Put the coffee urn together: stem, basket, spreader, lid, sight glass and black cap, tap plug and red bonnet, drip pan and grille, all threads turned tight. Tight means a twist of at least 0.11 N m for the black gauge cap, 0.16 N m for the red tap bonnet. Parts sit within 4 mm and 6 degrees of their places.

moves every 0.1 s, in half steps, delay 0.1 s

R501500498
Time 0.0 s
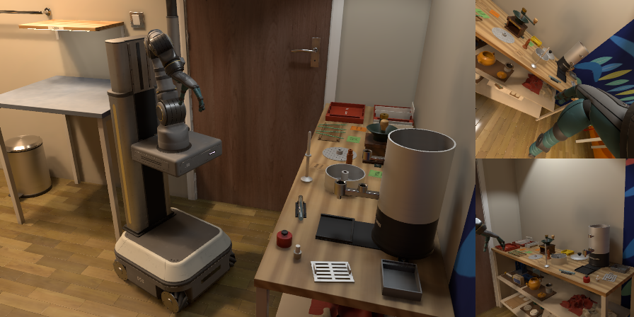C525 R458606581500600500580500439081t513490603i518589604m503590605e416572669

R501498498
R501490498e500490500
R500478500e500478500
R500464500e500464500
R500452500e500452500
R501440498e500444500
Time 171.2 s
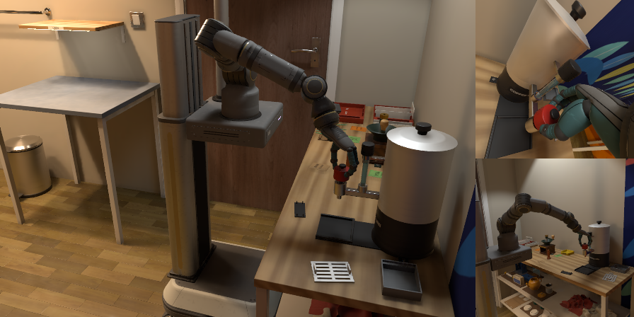C525 R565620486502600500554499416033t513517604i520562605m505562605e482546540

R500522500
R500518500500506500500
R502512499502534499500
R502508499502566499500e544488494
R502502499502594501500e564488493
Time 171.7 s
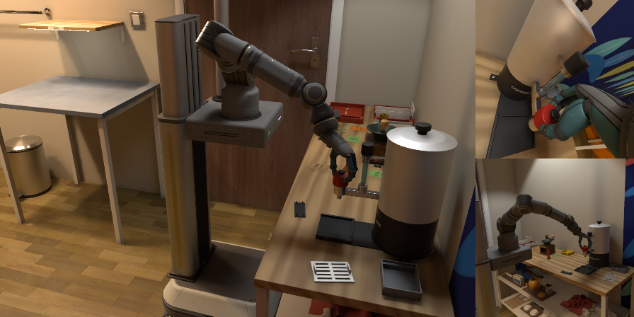C525 R564624486502600501551499414033t513517604i520562605m505562605e483547539

R500502500502604501500
R500502500501582502500
hold
hold
R500500500500508500500t503516497
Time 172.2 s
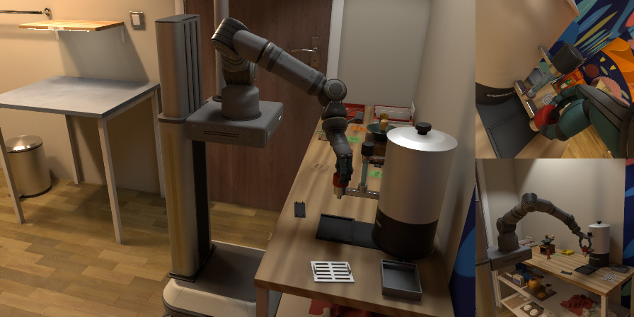C525 R565624486502600501500501400033t512517604i520562605m505562605e494545538

hold
hold
R501502498499500496500t502512498i499494499m500495499
R500502494498500492500t501504500i500498500m500498500
R499504490495500489500t500499500i500501500m500501500
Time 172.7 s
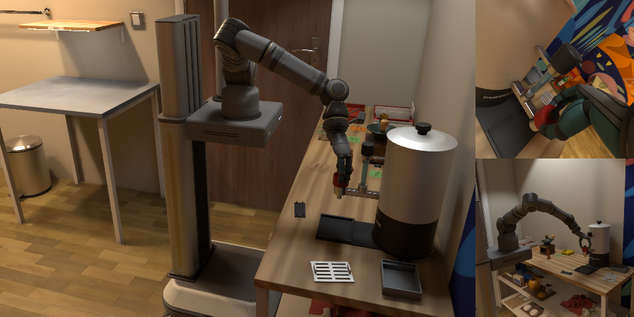C525 R565624486503600500496501400033t513516605i520562605m505562605e495545538

R501504487494500487500
R505506482494500485500i500502500m500502500
R511504480494500487500i500501500m500501500
R517504477t501501500i500504500m500504500
R518504474497502495500t502502500i500505500m500505500
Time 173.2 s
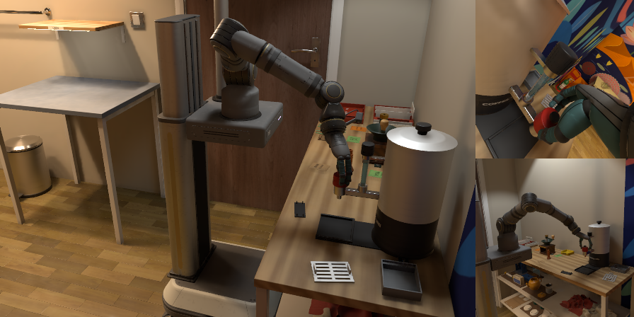C525 R566624484512599497497498400043t511508605i520564605m505563605e493546538

R517504471t502498500i500510500m500510500
R514502469t501498500i500509500m500509500
R510500468
R507500471
R501500473t499504500
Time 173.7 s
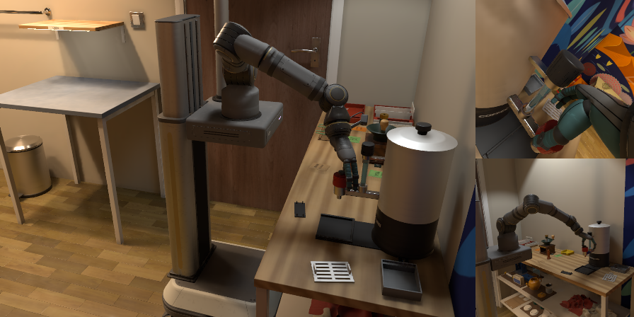C525 R569625480513599496496497400063t514499604i520574605m505574605e495548536

R495500472t498506500m501501500
R491500473t496506500e492512494
R485500475t494506500
R482500478t492506500
R476500482t491506500
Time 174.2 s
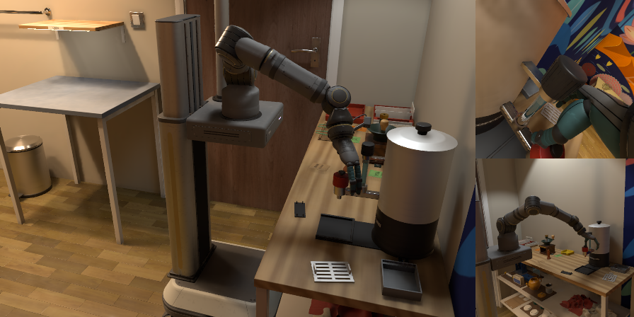C525 R569625475513599496495497400061t519501604i520575605m506575605e496550535

R474500486500498500500t488504500
R471502491t487500500
R471502500t487496499
R474502505t489493499
R476502511t492490499
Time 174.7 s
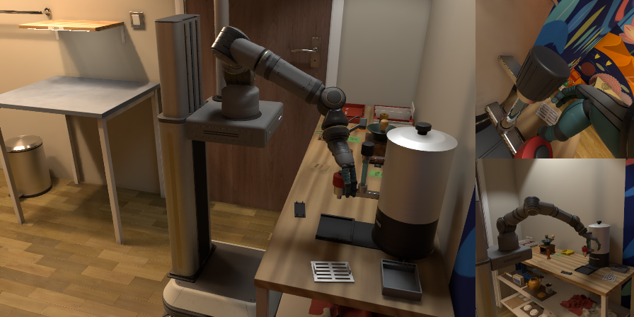C525 R564624472513599496495497400050t511513604i520575605m506575605e492549536

R481502513t496488499
R484502517t499487499
R489500520t502488499
R492500523t505489500
R496500524t507492500
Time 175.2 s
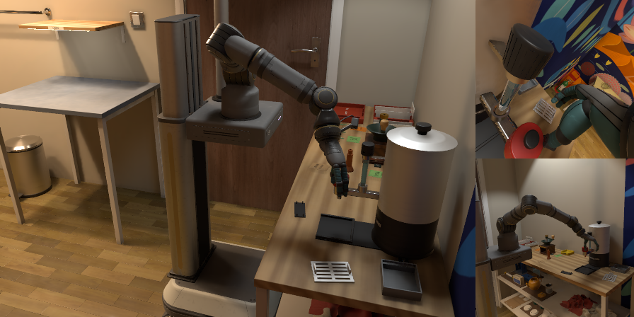C525 R560625475513599496496497400061t504502603i520575605m506575605e489547537

R500500525t508495500
R505498526t508497500
R511498524t508499500
R514498521t508500501
R517500518t508501501
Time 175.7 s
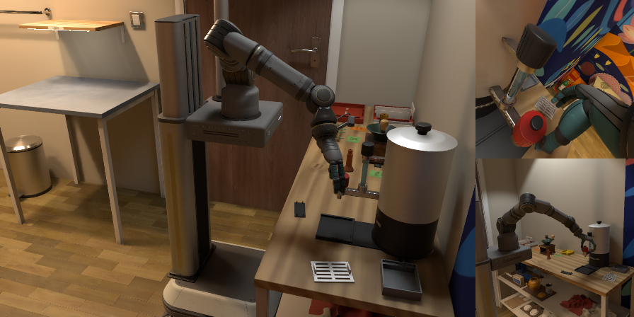C525 R560625478513599496496496400064t509498604i520575605m506575605e489546538

R521500515t508502501
R524500512t507504501e511506495
R525498508t506505500e512510492
R525498501t505506500
R526498497t504507500
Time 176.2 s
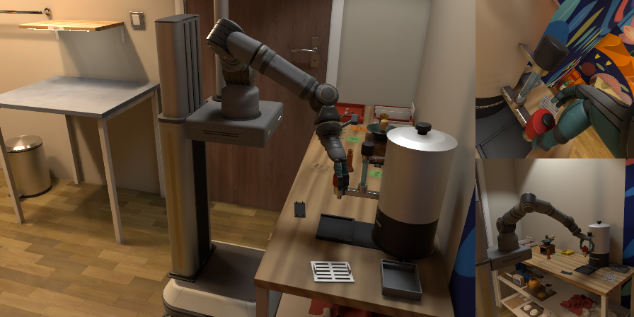C525 R563625482513599496496497400064t515498604i520575605m506575605e491546538

R525498491t503507501
R524498487t502507501
R518500483t500507501
R515500479
R510500477t498507500
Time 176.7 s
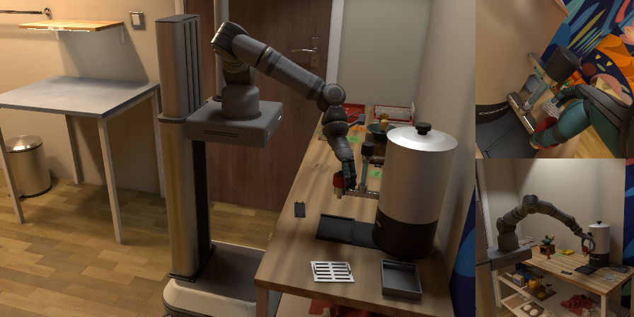C525 R568625480514599496496497400061t517502605i520575605m506575605e494548536

R506500476t497507500
R501500475
R495500474t495505500
R489500474t494505500
R485500475t493504500
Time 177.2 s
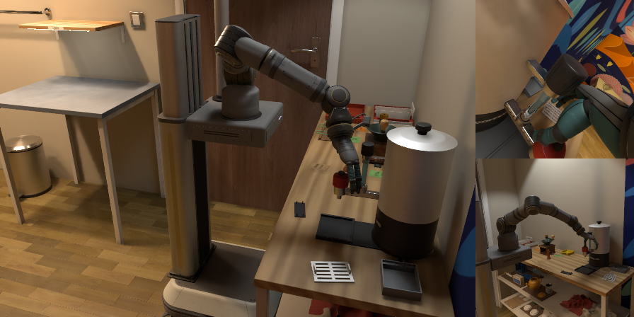C525 R569625476514599496496497400058t518504605i520575605m506575605e496550535

R480500479t492503500
R477500483t490501500
R474500488t489499499
R473500493t488496499
R473502499t488493499
